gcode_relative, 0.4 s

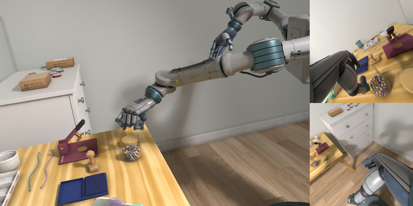R 421 -88 282, 9 71 -70, 77 -50 -40, 93, tips 15 -10 122, 21 103 119, 4 105 123, -13 105 119, -28 101 98. L 752 382 109, 24 22 -95, -68 -66 -33, 12, tips 17 -26 104, 18 -70 105, 6 -36 86, -9 -31 78, -18 -32 70. Camera 458 1170 493, 22 -92 -33, -97 -20 -11

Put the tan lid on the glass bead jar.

T2 G91 G1 X7.5 Y-18.1 Z7.5 A7.1 B4.7 C-9.9 S19.5
T2 M100 (index) 0.0 -1.0 0.0
